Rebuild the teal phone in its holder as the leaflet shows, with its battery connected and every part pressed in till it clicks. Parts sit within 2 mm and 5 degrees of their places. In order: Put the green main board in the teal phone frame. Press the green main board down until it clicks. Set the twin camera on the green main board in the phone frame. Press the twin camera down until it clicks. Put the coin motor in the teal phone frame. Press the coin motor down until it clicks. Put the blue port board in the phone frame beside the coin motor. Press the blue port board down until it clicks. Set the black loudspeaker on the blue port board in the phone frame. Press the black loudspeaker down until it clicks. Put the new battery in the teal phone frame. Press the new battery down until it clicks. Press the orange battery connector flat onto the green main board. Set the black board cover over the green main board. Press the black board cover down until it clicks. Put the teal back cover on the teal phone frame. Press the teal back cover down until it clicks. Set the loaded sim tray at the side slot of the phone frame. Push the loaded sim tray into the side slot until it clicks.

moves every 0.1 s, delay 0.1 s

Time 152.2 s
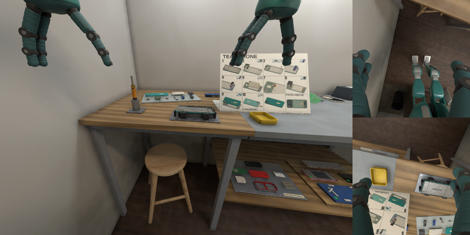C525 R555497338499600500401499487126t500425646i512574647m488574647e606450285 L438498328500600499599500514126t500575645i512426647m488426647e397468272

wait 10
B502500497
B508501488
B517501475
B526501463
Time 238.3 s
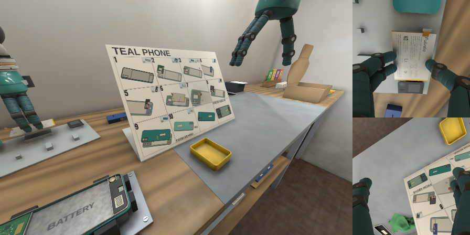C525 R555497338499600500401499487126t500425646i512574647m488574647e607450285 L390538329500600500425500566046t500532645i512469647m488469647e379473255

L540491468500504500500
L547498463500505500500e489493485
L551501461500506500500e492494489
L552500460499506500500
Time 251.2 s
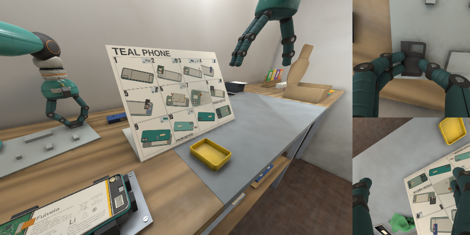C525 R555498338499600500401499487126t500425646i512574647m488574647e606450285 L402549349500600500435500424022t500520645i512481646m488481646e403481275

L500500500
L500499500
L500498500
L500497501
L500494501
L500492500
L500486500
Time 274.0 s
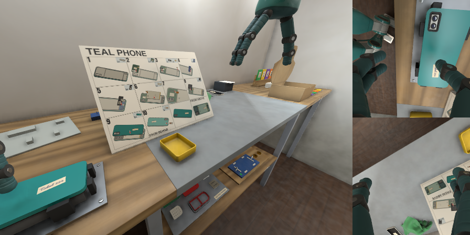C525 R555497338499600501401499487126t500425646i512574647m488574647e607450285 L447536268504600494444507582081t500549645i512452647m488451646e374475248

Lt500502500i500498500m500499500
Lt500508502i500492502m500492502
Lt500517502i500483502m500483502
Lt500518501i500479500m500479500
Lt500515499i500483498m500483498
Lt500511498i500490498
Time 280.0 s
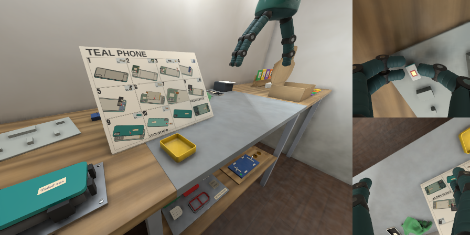C525 R555498338499600500401499487126t500425646i512574647m488574647e606451285 L348553279500600500461500592017t500517629i512484630m488483631e361461213

hold
Lt500496500i500504500m500504500
Lt500495500i500505500m500505500
L500500500m500505500
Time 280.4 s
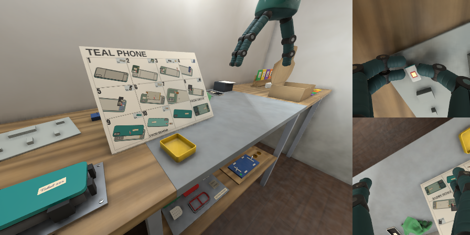C525 R555498338499600500401499487126t500425646i512574647m488574647e606451285 L348553279500600500461500592011t500515629i512486630m488486631e361462213

Lt500496500i500505500m500505500
Lt500502500i500505500m500503500
Li500505500m500500499
Li500505500m500500499
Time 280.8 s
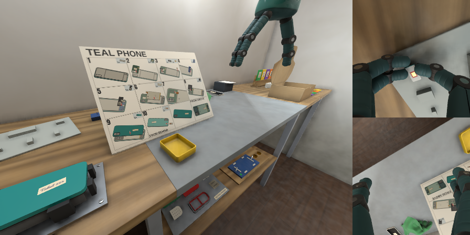C525 R555498338499600500401499487126t500425646i512574647m488574647e606451285 L348553279500600500461500592007t500514629i512492630m488489631e361462213

Lt500499500i500500499m500502499
Lt500496499i500500499m500503499
Lt500495498i500501499m500505499
Li500501500m500503499
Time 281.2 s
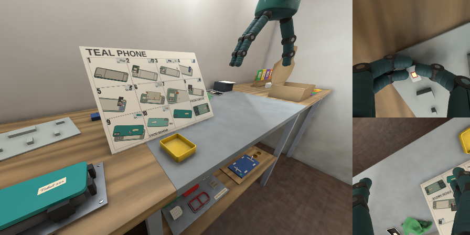C525 R555498338499600500401499487126t500425646i512574647m488574647e606451285 L348553279500600500461500592004t500513629i512493630m488490630e361462213

Lm500503499
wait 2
L500500500
L500499500
L500497500
L500496500t500497499i500501500m500504499
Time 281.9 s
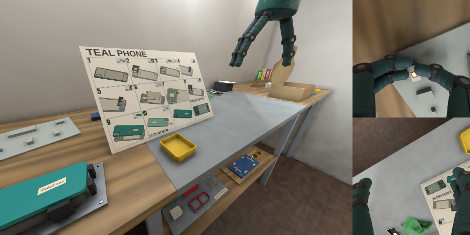C525 R555498338499600500401499487126t500425646i512574647m488574647e606451285 L348552279500600500461500592003t500512629i512494630m488490631e361461213

L500493500m500504498
L500490500m500504499
L500483500
L502477500
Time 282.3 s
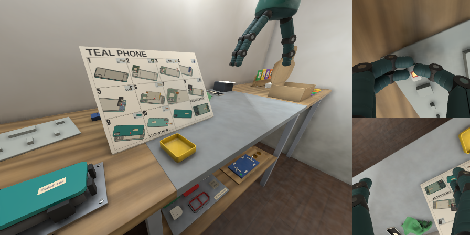C525 R555498338499600500401499487126t500425646i512574647m488574647e606451285 L348546279500600500461500592002t500512629i512495630m488490631e362459212

L509470502500501500500
L520469504500502500500
L534479508500504500500
L546493509499505500500
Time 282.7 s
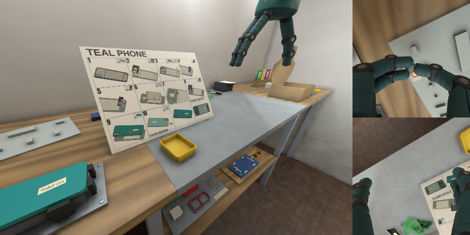C525 R555498338499600500401499487126t500425646i512574647m488574647e606451285 L359536281500600500465500594002t500512629i512495630m488490631e362454210

L551499510500505499500
L551500509500505499500
L551500503500505500500
L551500495500505500500
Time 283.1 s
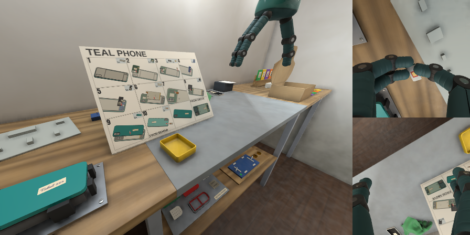C525 R555498338499600500401499487126t500425646i512574647m488574647e606451285 L379536284500600500471500596002t500512629i512495630m488490631e362457214

L549501484500505500500
L546501476500505499500
L544500471500505499500
L542501471500505499500e501495499
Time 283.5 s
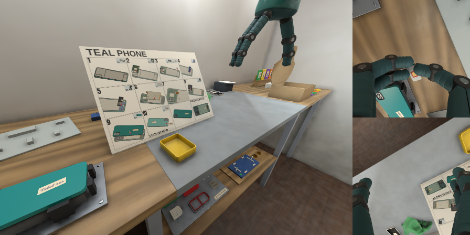C525 R555498338499600500401499487126t500425646i512574647m488574647e606451285 L399536275500600501479499598002t500512629i512495630m488490631e362456213

L538507474499504500500
L531513479499503500500
L518518487500502499500
L506520495
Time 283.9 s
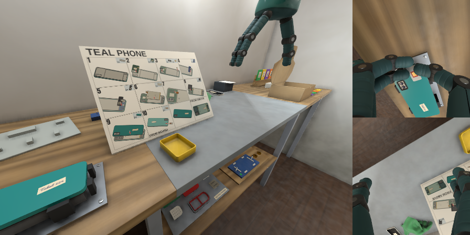C525 R555498338499600500401499487126t500425646i512574647m488574647e606450285 L412542266500600500484500599002t500512629i512495630m488490631e362459215

L501518500
L500513501
L500507500
hold
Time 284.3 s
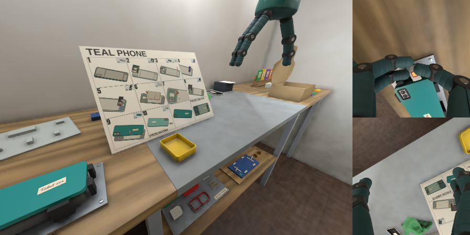C525 R555498338499600500401499487126t500425646i512574647m488574647e606450285 L412547266500600500483500599002t500512629i512495630m488490631e362462217

hold
hold
L501501501500501500500
L502502502500502499500
L503503502500503498500
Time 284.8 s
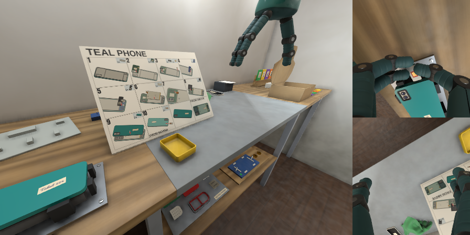C525 R555498338499600500401499487126t500425646i512574647m488574647e606450285 L413547266500600500484500599002t500512629i512495630m488490631e362463217

L503504501500503498500
L502503501
L502502501
L502502501
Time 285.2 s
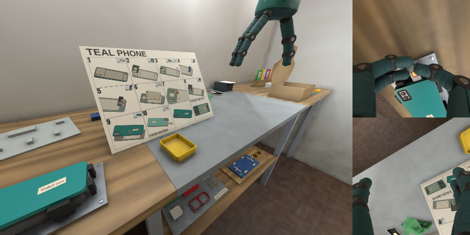C525 R555498338499600500401499487126t500425646i512574647m488574647e606450285 L414548266503600500488500599002t500512629i512495630m488490631e362464218

L502502501
L502502501
hold
L502501501
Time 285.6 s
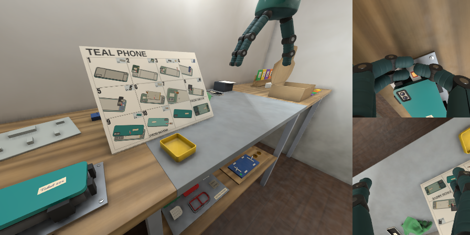C525 R555498338499600500401499487126t500425646i512574647m488574647e606450285 L414549267502600500487500599002t500512629i512495630m488490631e362465218

L503501501
hold
L502501501
hold
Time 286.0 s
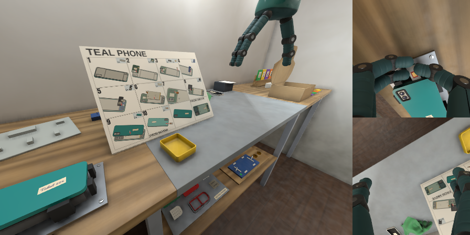C525 R555498338499600500401499487126t500425646i512574647m488574647e606451285 L415549267503600500487500599002t500512629i512495630m488491631e362465219

hold
L502500501
L503500502
L504500502
L504501502
